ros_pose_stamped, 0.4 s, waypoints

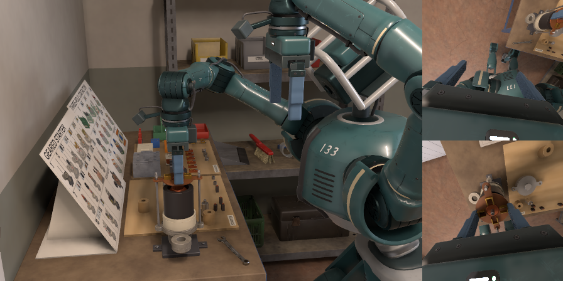R 440 -57 199, 0 0 -100, -2 -100 0, 63. L 263 187 417, 0 0 -100, 0 -100 0, 110. Base. Camera 502 987 625, -13 -94 -32, -99 14 -1
right_pose: {position: {x: 0.4399, y: -0.0571, z: 0.1991}, orientation: {x: 1.000, y: -0.008, z: 0.001, w: 0.002}}
right_gripper: {position: 0.0630}
left_pose: {position: {x: 0.2626, y: 0.1875, z: 0.4171}, orientation: {x: 1.000, y: 0.000, z: 0.000, w: 0.002}}
left_gripper: {position: 0.1100}
base: {forward: 0.0000, left: 0.0000, turn_left: 0.000}

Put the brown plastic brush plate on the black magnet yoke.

right_pose: {position: {x: 0.4400, y: -0.0572, z: 0.1891}, orientation: {x: 1.000, y: -0.008, z: 0.001, w: 0.002}}
right_gripper: {position: 0.0556}
left_pose: {position: {x: 0.2629, y: 0.1872, z: 0.4171}, orientation: {x: 1.000, y: 0.000, z: 0.000, w: 0.002}}
base: {forward: -0.0002, left: -0.0001, turn_left: 0.000}
